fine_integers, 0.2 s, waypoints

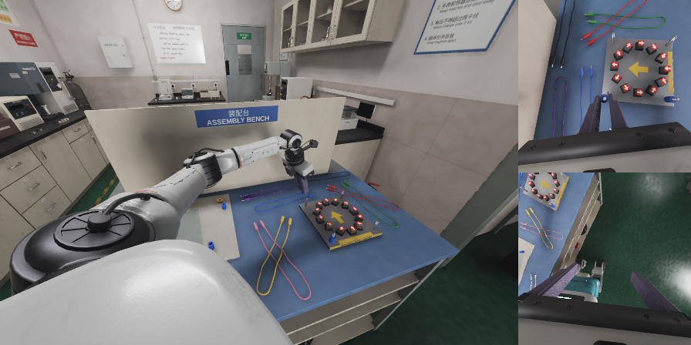R 336 -164 524, 0 0 -100, 0 -100 0, 128. L 631 441 119, 37 -5 -93, -12 -99 1, 19. Base. Head 54 32. Camera 123 72 575, 50 68 -53, 81 -59 0
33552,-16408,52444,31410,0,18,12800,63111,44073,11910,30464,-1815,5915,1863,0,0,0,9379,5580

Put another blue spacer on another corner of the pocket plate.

33509,-16383,52456,31417,1,1,12800,64596,43237,10708,30419,-2369,5978,0,-3,-2,-1,9372,5581
